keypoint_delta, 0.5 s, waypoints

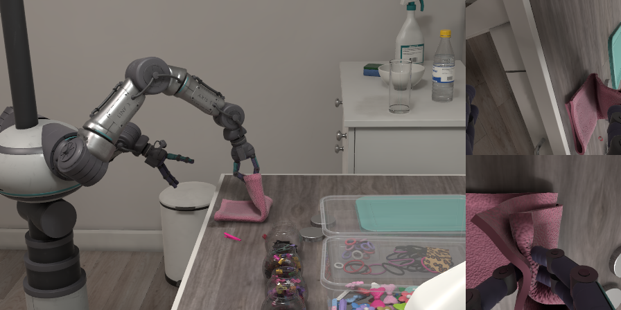R 23 665 1775, 31 95 1, 95 -31 -3, 2, tips 0 -16 95, 8 -3 97, -8 -2 96. L -160 692 1916, 82 57 -9, 50 -77 -40, 83, tips 0 50 96, 8 -49 97, -8 -49 97. Camera 1491, -1 32 95, 100 4 0

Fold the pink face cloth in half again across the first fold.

R438544508528492502518491505t500514495i500488493m500488493 L500500500t500500500i500500500m500500500
